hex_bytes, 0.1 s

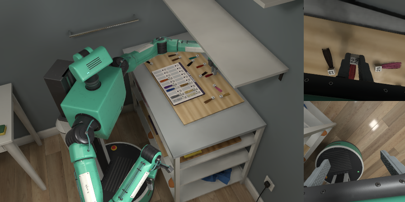R -80 1285 670, 0 100 -1, -29 -1 -96, 110. L 339 1325 1469, 1 100 0, 40 0 -92, 17. Base. Camera 1389, -5 73 68, 100 7 0

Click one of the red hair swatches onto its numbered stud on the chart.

8008008008008008000006BA7277F4800800800FF3800800800
